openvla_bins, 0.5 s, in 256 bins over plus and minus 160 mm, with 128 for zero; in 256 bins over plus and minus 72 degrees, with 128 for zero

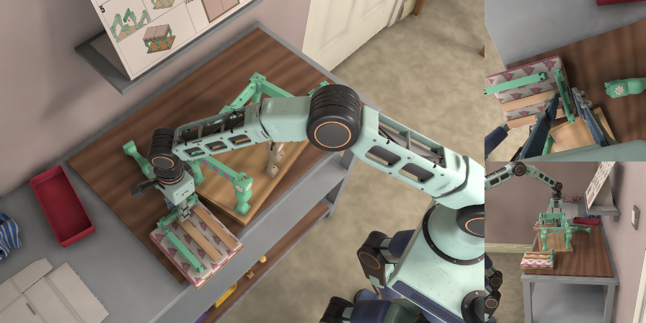R -165 120 1217, -3 52 85, -68 -63 37, 34. Base. Camera 1966, 2 -52 -85

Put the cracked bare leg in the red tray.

131 95 103 132 126 140 109 128 128 128
